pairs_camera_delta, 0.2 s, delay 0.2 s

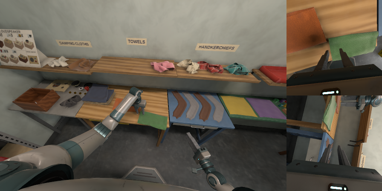R 332 299 709, -22 -59 78, -4 -79 -61, 29. L -25 158 877, 13 69 71, 96 9 -26, 46. Base. Camera 1607, 0 -67 -74

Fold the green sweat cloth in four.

L: position x=+0 y=+28 z=+27 rotation rx=+0.0 ry=-0.8 rz=+0.0
